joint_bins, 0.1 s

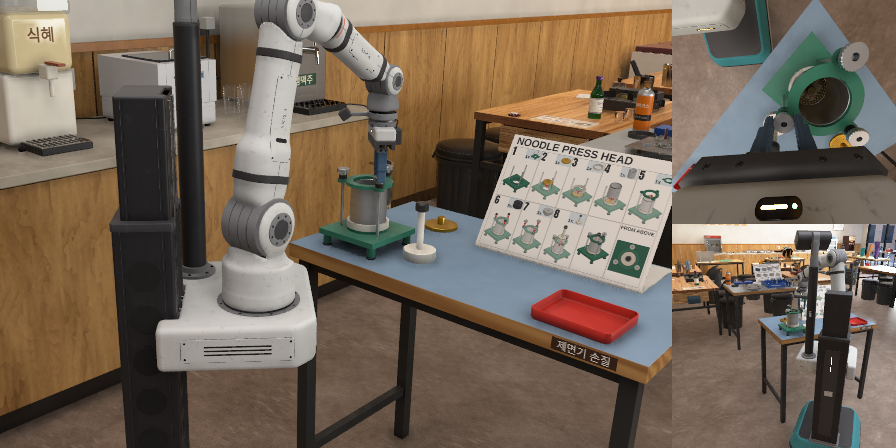R joints -47 6 115 0 59 -133, 346 303 195, 0 0 -100, 0 100 0, 28. Torso joints 392. Base. Camera 49 -1415 656, 11 94 -32, 99 -11 3

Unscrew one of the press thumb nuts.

128 128 128 128 128 88 89 128 128 128 128
